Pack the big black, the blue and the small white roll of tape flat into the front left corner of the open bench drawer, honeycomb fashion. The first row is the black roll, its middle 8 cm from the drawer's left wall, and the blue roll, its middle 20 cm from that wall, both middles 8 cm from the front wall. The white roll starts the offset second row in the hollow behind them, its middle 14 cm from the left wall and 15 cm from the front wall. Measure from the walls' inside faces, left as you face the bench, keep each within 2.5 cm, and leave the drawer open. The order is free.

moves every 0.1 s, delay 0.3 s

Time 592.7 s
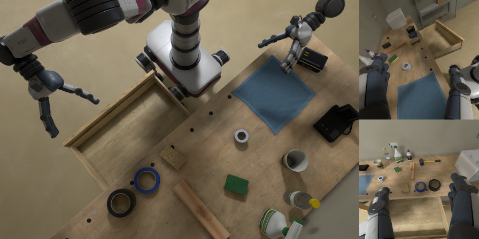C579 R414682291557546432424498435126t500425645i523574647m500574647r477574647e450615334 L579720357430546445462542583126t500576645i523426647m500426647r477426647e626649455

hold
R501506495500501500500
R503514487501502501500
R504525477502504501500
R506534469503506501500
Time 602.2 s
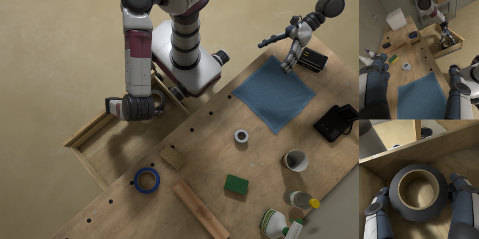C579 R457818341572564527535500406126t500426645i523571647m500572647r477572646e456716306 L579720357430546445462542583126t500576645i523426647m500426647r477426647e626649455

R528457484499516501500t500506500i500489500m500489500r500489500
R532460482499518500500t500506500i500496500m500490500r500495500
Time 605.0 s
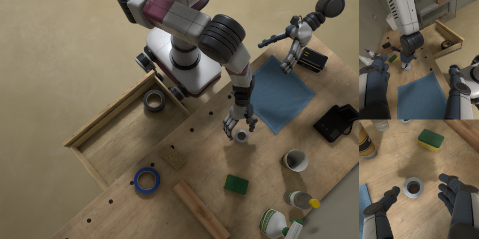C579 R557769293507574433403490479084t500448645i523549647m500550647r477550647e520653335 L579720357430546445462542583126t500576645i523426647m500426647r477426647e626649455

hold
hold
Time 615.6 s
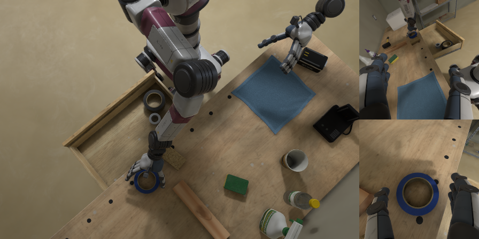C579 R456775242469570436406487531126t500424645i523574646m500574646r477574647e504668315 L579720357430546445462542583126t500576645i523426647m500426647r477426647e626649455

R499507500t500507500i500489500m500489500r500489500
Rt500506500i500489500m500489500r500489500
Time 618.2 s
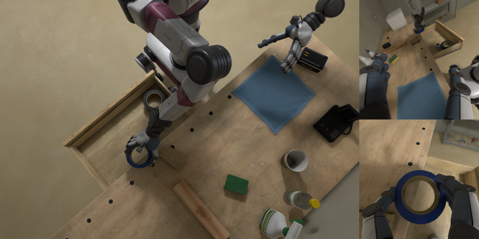C579 R448771269454569444416487553093t500442645i523542647m500553647r477561646e513664323 L579720357430546445462542583126t500576645i523426647m500426647r477426647e626649454

R489526547500512500500
R489529545501511500500
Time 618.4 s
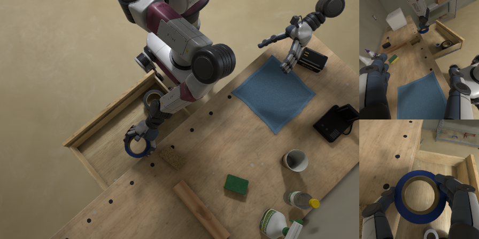C579 R445775281449569449422488561093t500442645i523542647m500553647r477561646e516668325 L579720357430546445462542583126t500576645i523426647m500426647r477426647e626649454

R490532543501511500500e506534504
R490535542500511500500t500518501
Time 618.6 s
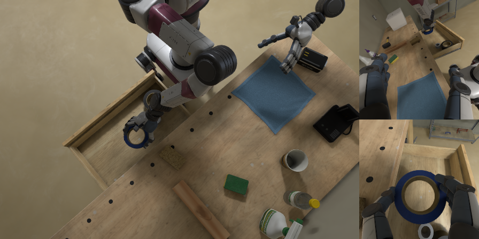C579 R442780291445569453427488567093t500442645i523541647m500553647r477561646e519673326 L579720357430546445462542583126t500576645i523426647m500426647r477426647e626649455

R492537540500510500500e496539500
R493541534501508500500e491537496
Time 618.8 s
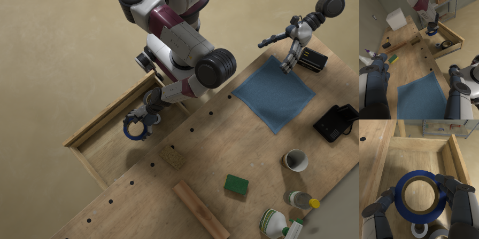C579 R440787301442569458433488573093t500442645i523541647m500553647r477561646e520679327 L579720357430546445462542583126t500576645i523426647m500426647r477426647e626649455

R494544526501507500500
R496542516
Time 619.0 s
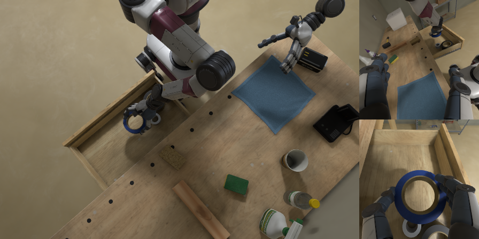C579 R438795310438569462439488578093t500442645i523541647m500553647r477561646e521688328 L579720357430546445462542583126t500576645i523426647m500426647r477426647e626649455

R499537508500502500500
R500528502
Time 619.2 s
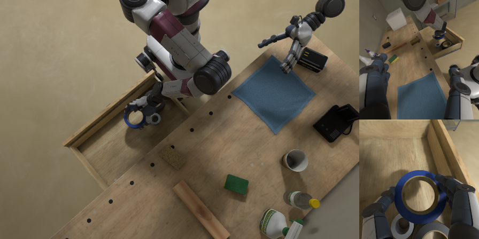C579 R436804317436569466443487581093t500442645i523541647m500553647r477561646e519696327 L579720357430546445462542583126t500576645i523426647m500426647r477426647e626649455

R500519500
R501512500
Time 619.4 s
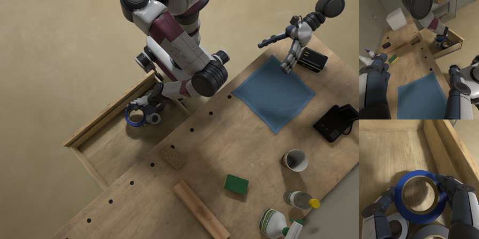C579 R435812319435569468445487583093t500442645i523541647m500553647r477561646e518705328 L579720357430546445462542583126t500576645i523426647m500426647r477426647e626649455

R500507500t500513501i500501500m500492500r500482502
R501504499t500504501i500501500m500497500r500494501
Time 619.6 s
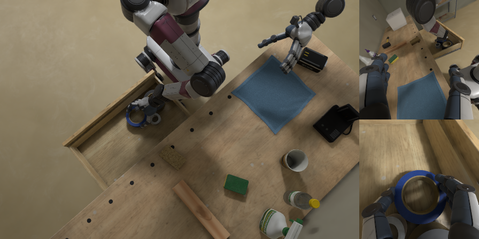C579 R435818320435569468446487583093t500442645i523541647m500553647r477561646e517711330 L579720357430546445462542583126t500576645i523426647m500426647r477426647e626649455

R500502500t500499500m500501500r500501500
Rt500498500i500502500m500502500r500502500
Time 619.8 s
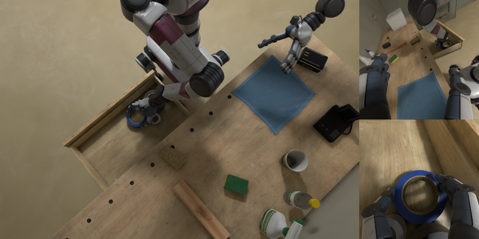C579 R436820320435569468446487583093t500442645i523541647m500553647r477561646e516713331 L579720357430546445462542583126t500576645i523426647m500426647r477426647e626649455

Rt500497500i500504500m500504500r500503500
Rt500496500i500505500m500505500r500504500
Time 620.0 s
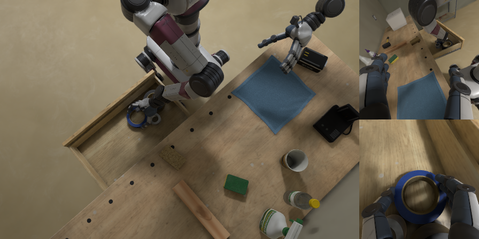C579 R436821320435569468446487583094t500441645i523542647m500553647r477562646e516714331 L579720357430546445462542583126t500576645i523426647m500426647r477426647e626649455

Rt500490500i500520500m500511500r500510500
Rt500488500i500523500m500513500
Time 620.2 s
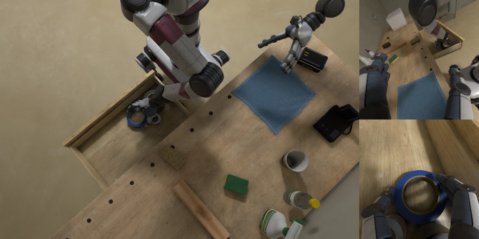C579 R436821320435569468446487583096t500440645i523542647m500554647r477563646e516714331 L579720357430546445462542583126t500576645i523426647m500426647r477426647e626649455

Rt500489500r500506501
Rt500494500i500512499m500508500r500501501
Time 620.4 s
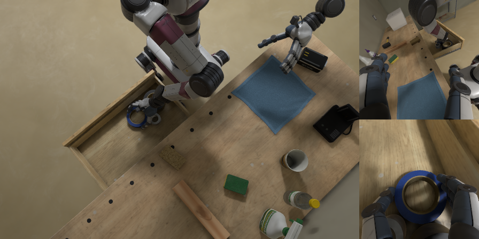C579 R436821320435569468446487583102t500438645i523546647m500557647r477566646e516714331 L579720357430546445462542583126t500576645i523426647m500426647r477426647e626649455

Ri500507499r500498501
hold
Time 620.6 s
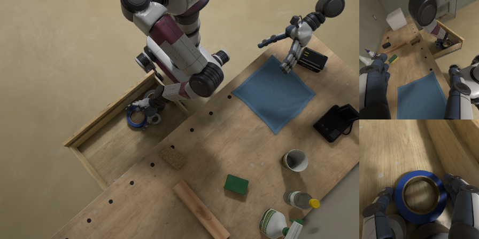C579 R436821320435569468446487583119t500430645i523562648m500566647r477574645e516714331 L579720357430546445462542583126t500576645i523426647m500426647r477426647e626649455

R500497500
R500488500e503490498
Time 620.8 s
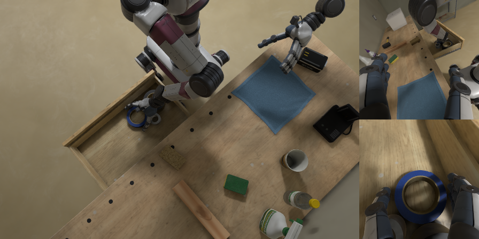C579 R436821320435569468446487583126t500426645i523569647m500571647r477574646e516714331 L579720357430546445462542583126t500576645i523426647m500426647r477426647e626649455

R501477500t500498500i500503500m500502500r500502500e505480495
R502464499e507468493
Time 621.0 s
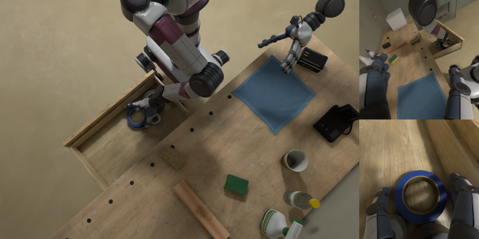C579 R436821320435569468446487583126t500426645i523571647m500572647r477572647e516714331 L579720357430546445462542583126t500576645i523426647m500426647r477426647e626649455

R504455499t500499500e508458493
R509450499e511451498
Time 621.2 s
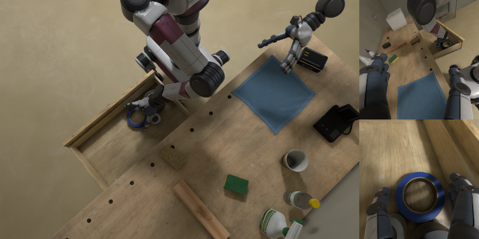C579 R436818320435569468446487583126t500426645i523572646m500572647r477572647e516712330 L579720357430546445462542583126t500576645i523426647m500426647r477426647e626649455

R512449499500500500500e514450506
R515449499e509445505
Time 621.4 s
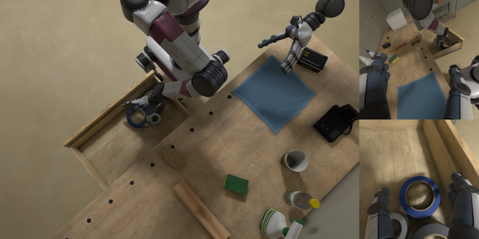C579 R436809320435569468446487583126t500424645i523574646m500574647r477574646e518706329 L579720357430546445462542583126t500576645i523426647m500426647r477426647e626649455

R515451498e505443506
R513459498e503452509
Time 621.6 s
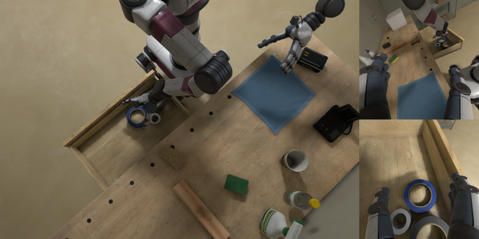C579 R439798320436569468446488583126t500424645i523574646m500574647r477574647e520695328 L579720357430546445462542583126t500576645i523426647m500426647r477426647e626649455

R510469499e500461507
R507479500e499475506
